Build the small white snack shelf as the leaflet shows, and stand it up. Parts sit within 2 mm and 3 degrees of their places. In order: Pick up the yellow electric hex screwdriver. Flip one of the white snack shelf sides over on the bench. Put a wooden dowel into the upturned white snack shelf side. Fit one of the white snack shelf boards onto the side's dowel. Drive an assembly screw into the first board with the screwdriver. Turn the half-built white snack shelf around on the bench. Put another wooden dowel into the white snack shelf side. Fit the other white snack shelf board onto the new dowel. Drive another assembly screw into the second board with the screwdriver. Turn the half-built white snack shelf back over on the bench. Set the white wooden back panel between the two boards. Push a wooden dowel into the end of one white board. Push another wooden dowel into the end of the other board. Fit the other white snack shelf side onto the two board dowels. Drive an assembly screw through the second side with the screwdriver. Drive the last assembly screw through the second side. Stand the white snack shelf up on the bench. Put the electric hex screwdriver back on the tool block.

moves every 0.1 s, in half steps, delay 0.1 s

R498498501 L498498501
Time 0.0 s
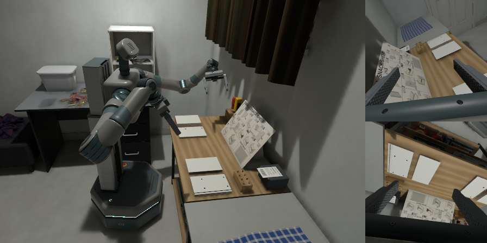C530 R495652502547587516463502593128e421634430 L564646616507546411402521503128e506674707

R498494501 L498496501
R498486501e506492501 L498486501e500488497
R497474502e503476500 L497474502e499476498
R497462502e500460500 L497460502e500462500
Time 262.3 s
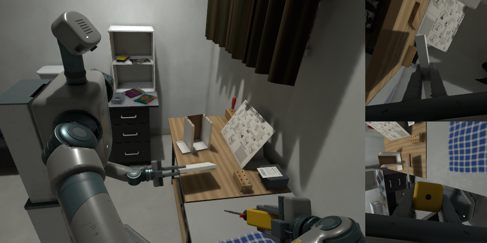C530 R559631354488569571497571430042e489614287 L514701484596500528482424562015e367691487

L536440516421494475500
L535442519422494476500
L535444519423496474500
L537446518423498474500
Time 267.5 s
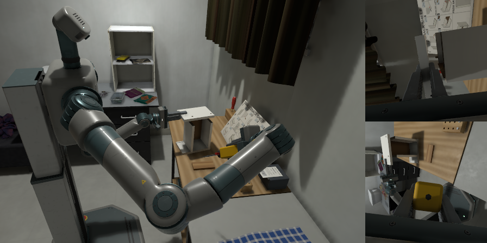C530 R550631426474569567511571431042e496614345 L512665563593500537500600500015e374699517

L496514501
hold
hold
hold
hold
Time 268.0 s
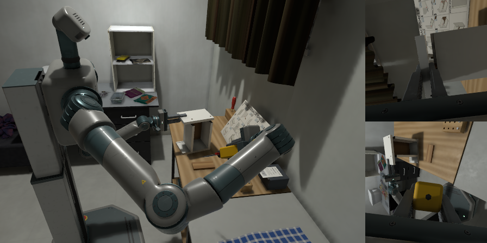C530 R550631426474569567511571431042e496614345 L511669563593500537500600500015e372698515

hold
L498502501499500496500
L500508500
hold
L497504500
L497504500500500500500
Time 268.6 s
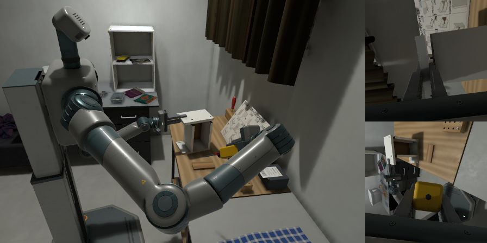C530 R550631426474569567511571431042e496614345 L512670563593499537501600500015e372698514

L497508500
L498512501498500501500
L497514502498500501500
L497518502496500505500
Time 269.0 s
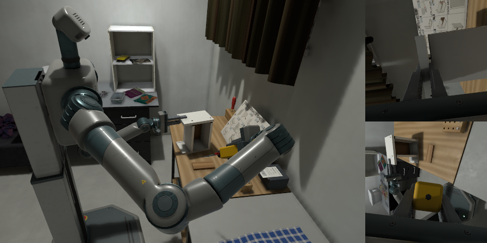C530 R550631426474569567511571431042e496614345 L512672563593500537501600500015e372698513

L497522502495500511500
L497526502494500512500
L497532502493500515500
L497538502491500519500
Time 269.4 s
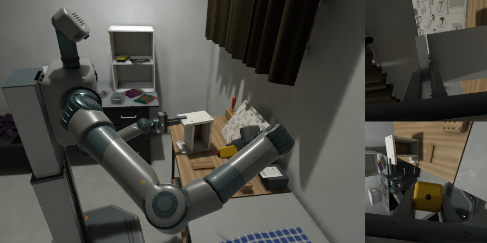C530 R550631426474569567511571431042e496614345 L512672563593499537500600500015e372698514

L497542502489500520500e507502510
Le507502510
hold
hold
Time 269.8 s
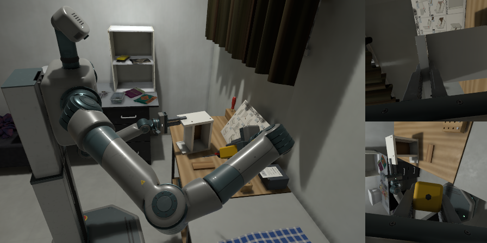C530 R550631425474569567511571431042e496614346 L512673563593500537500600500016e372698514

L498536501
L498528501493498515500
L498518501494500509500
L498508501498500504500
L497500502499500498500
hold
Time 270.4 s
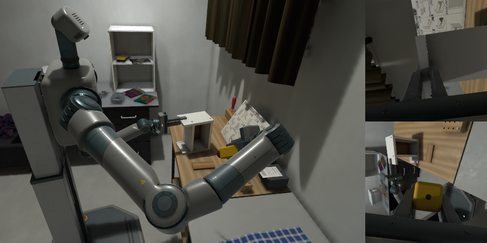C530 R550631426474569567511571431042e496614346 L512673563593500537500600500015e371698514

L497498502
hold
hold
R522522531489502488500
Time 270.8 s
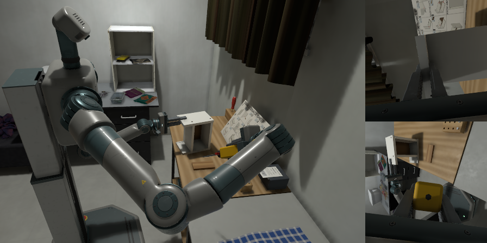C530 R550631426474569567511571431042e496614345 L512673563593499537501600500015e371698514

R548548561477502475500
R568566586469504466500
R573568590466504463500
R574566587466504463500
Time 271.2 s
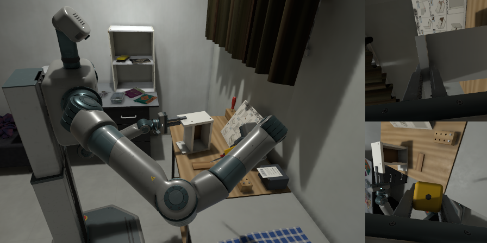C530 R561642438488583555521556420042e504616356 L512673563593499537501600500015e371698514

R574564587466504463500
R574564587466504463500
R574562587466506463500
R573562586466504463500
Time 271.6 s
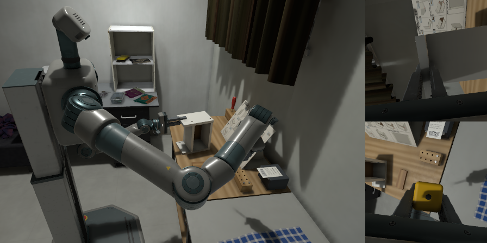C530 R573653452506592539528536411042e510618367 L512673563593499537501600500015e371698514

R574560585466504463500
R574562585467504464500
R568562579470504465500 L497500500
R549566559479504473500
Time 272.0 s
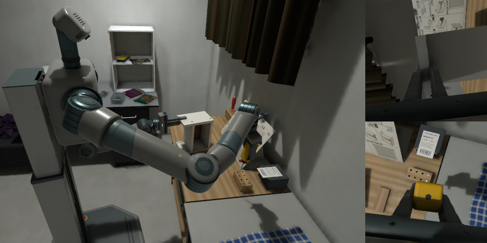C530 R586665467527594519531510406042e518621385 L512673563593499537501600500015e371698514

R526566533487502482500
R509548513
hold
hold
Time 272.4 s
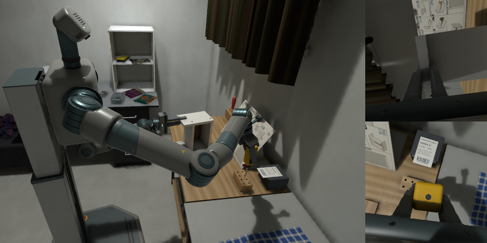C530 R592676473536592512530500405042e519625395 L512673563593499537501600500015e371698513

hold
hold
R497506500498500501500
R498514497
hold
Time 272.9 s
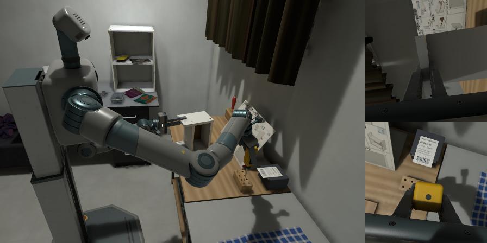C530 R592677473536593511531500405042e519625396 L512673563593499537501600500015e371698513

R496504498
R497502500
R496508501
R498512501
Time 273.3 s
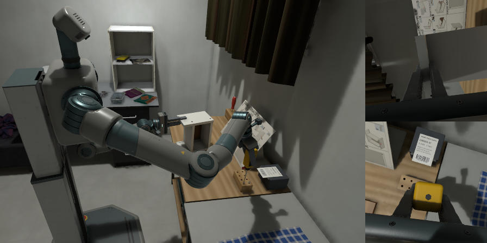C530 R592679472536593511530500405042e519626396 L512673563593499537501600500015e371698513

R497514502
hold
hold
hold
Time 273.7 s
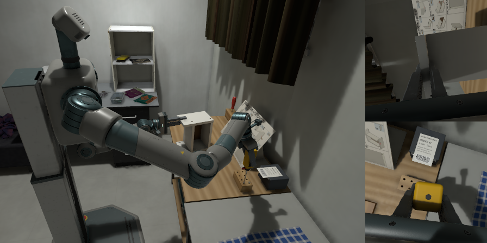C530 R592680473537592511530500405042e519627396 L512673563593499537501600500015e371698513

R496506498
R497480500
R497452500
R498426501
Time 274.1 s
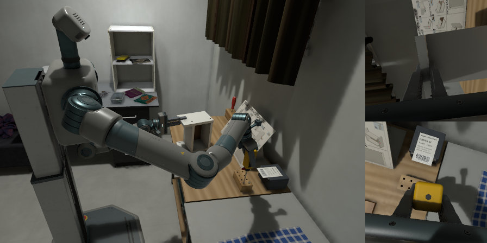C530 R592680472536593511530499405042e519627396 L512673563593499537501600500015e371698513

R496414505
R486418525500496500500e512472521
R476420549500492500500
R464428577500488500500
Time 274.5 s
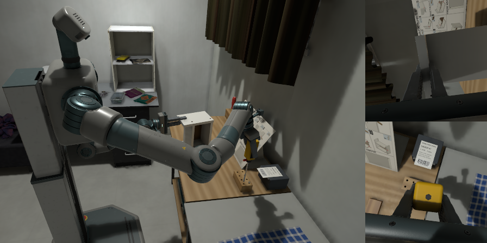C530 R591666474536593512532500405042e521621396 L512673563593499537501600500015e371698513

R459430595499486498500
R455434603500484500500
R453432604500482500500
R455432603500482500500
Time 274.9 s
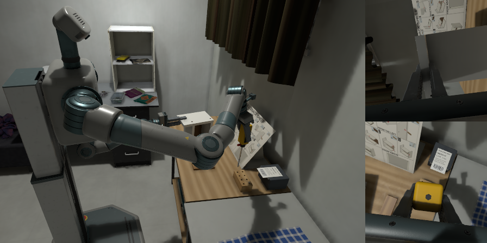C530 R584654491535593514540499408042e524616407 L512673563593499537501600500015e371698513

R453432604500482500500
R453432604502484499500e505468584
R453432604502484499500e502466587
R452434602500484500500e498464587
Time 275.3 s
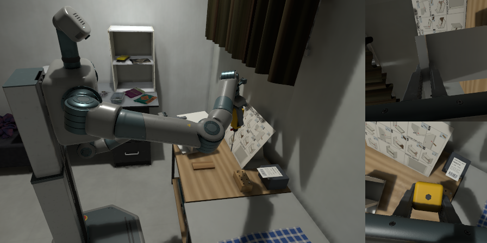C530 R576643509533593518550500413042e525609420 L512673563593499537501600500015e371698513

R455434603500482500500e495460589
R453436604500482500500
R452438605502482499500
R450440606500482497500
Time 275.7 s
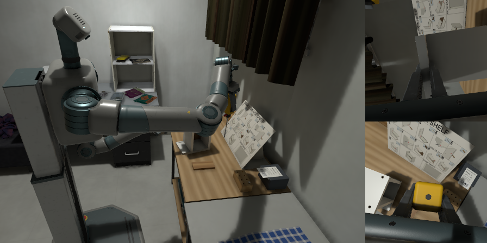C530 R568632528530593522559500419042e525602436 L512673563593499537501600500015e371698513

R450444606500482497500
R451446608502482499500
R451452611502482499500e465458603
R449460612500482500500e456462604 Le505500504
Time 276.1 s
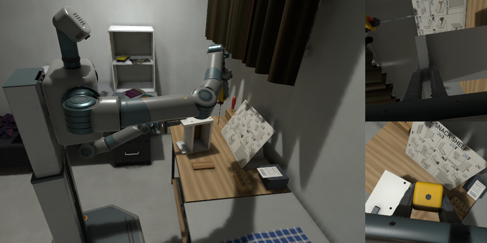C530 R560623548528593525568499426042e521593453 L512673563593499537501600500015e371698513

R449472609500482500500e451470601
R461502584502486499500e464488574
R475526554
R489530522502496499500
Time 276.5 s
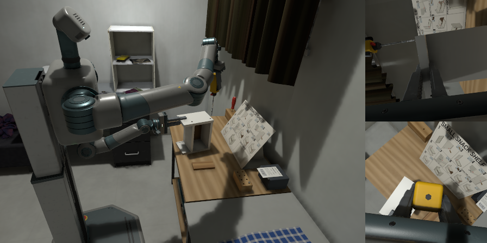C530 R552620566525593527574499433042e513588470 L511673563593499537501600500015e371698513

R495516506
hold
hold
hold
R498496497
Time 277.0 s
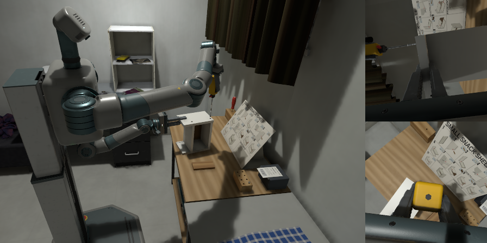C530 R551624568525593528575500434042e512590472 L511673563593499537501600500015e371699514

hold
R498498494
R500502493
R499502491
R500500493
R499500496
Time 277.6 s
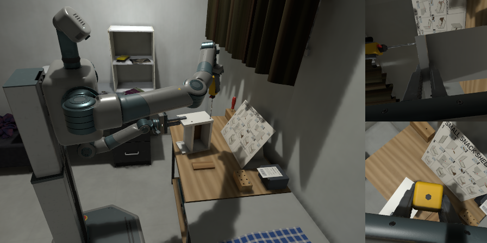C530 R551624567525593528575500434042e513590471 L511673563593499537501600500015e371699514

R498506497
R496512498
R497516500
R497516500
